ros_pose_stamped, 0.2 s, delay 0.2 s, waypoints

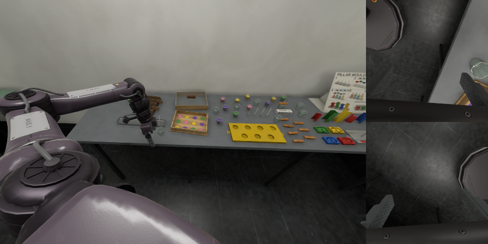R 440 -424 1015, 1 0 -100, -93 36 -1, 110. L 403 413 1001, 0 -15 -99, 76 65 -10, 110. Base. Head 32 46. Camera 123 43 1568, 58 37 -73, 54 -84 0
right_pose: {position: {x: 0.4397, y: -0.4235, z: 1.0147}, orientation: {x: -0.565, y: 0.825, z: -0.003, w: 0.001}}
right_gripper: {position: 0.1100}
left_pose: {position: {x: 0.4032, y: 0.4134, z: 1.0005}, orientation: {x: 0.415, y: 0.906, z: -0.070, w: 0.033}}
left_gripper: {position: 0.1100}
base: {forward: 0.0000, left: 0.0000, turn_left: 0.000}
head: {pan: 0.566, tilt: 0.809}

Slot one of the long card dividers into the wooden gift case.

right_pose: {position: {x: 0.4387, y: -0.4236, z: 1.0153}, orientation: {x: -0.565, y: 0.825, z: -0.003, w: 0.001}}
left_pose: {position: {x: 0.4297, y: 0.4184, z: 1.0055}, orientation: {x: 0.528, y: 0.849, z: -0.024, w: 0.012}}
